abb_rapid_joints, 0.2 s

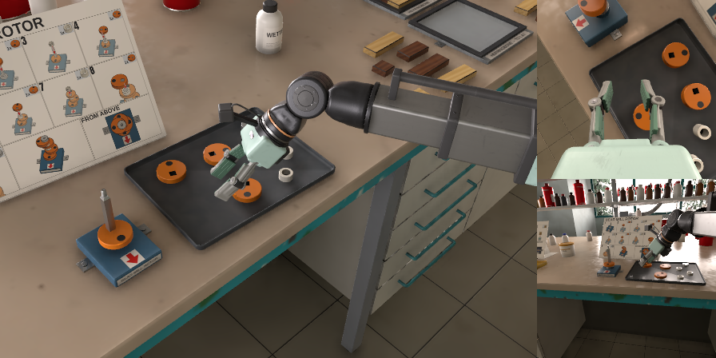R joints 63 89 98 98 23 -55 143, 472 -664 979, 54 -35 -76, -54 -84 0, 46. Torso joints 669. Base. Camera 994 -50 1746, -53 -50 -69, -72 70 4
MoveAbsJ [63.0,89.4,97.6,97.6,23.3,-55.4,142.6], vmax, fine, tool0;
g_MoveTo 45.7;
Set_torso [668.8];
Set_base [0.0,0.0,0.0];

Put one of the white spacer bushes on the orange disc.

MoveAbsJ [67.9,89.0,81.5,81.6,26.5,-57.9,135.7], vmax, fine, tool0;
g_MoveTo 41.3;
Set_base [-0.2,0.0,0.0];
